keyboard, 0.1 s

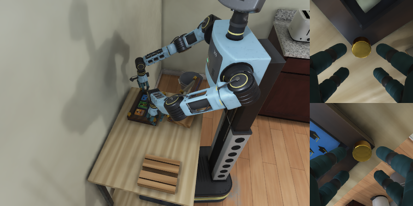R -106 1025 1125, 4 100 2, -43 0 90, 36, tips 18 -26 131, 19 26 131, -19 25 131, -19 -25 131. L -15 1025 811, 3 100 -4, 81 0 59, 36, tips 19 26 131, 19 -26 131, -19 -25 131, -19 25 131. Base. Camera 1089, -2 73 68, 100 2 0

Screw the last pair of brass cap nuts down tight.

R> a4 w2 q13 x1 L> d1 w4 q13 x1
